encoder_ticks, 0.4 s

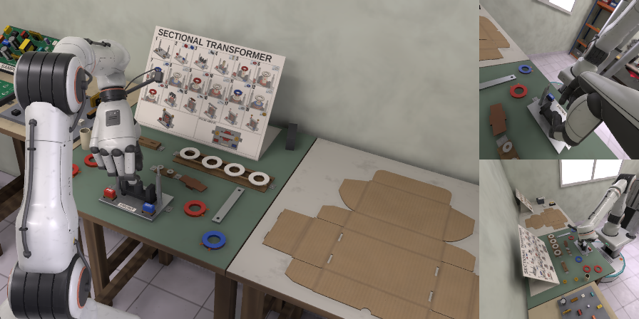R joints -18 21 95 -57 128 136, 480 57 72, 5 -19 -98, -93 -36 2, 14, tips 24 41 154, 25 92 157, 9 62 105, -14 57 94, -30 55 84. Torso joints 357. Base. Camera -444 -493 899, 77 24 -58, 33 -94 5
1840,2286,3126,1399,3507,3598,14,24,41,154,25,92,157,9,62,105,-14,57,94,-30,55,84,357,0,0,2048

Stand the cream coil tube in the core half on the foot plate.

1786,2294,3016,1256,3668,3398,20,23,37,155,24,96,157,8,62,105,-14,57,93,-30,56,84,357,0,0,2048
